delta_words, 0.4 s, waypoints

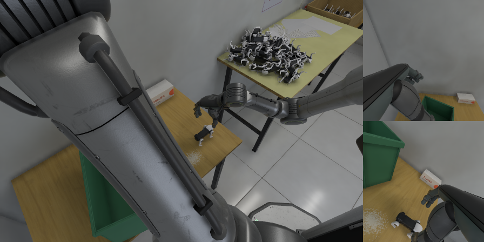R 101 761 607, 1 100 -3, -69 3 72, 78, tips 18 8 148, 28 103 149, 7 104 149, -12 48 79, -25 47 71. L -163 199 285, 9 86 50, 91 13 -39, 114, tips 18 13 147, 25 -124 148, 5 -125 149, -15 -125 145, -33 -123 122. Camera 936, -2 79 62, 100 2 0

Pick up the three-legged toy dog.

R down 21 near 1 tipaway 2 cw 2 tipleft 1 close 1t500501500i500501500m500500500r500500500l501499499 L right 0t500500500i500500500m500500500
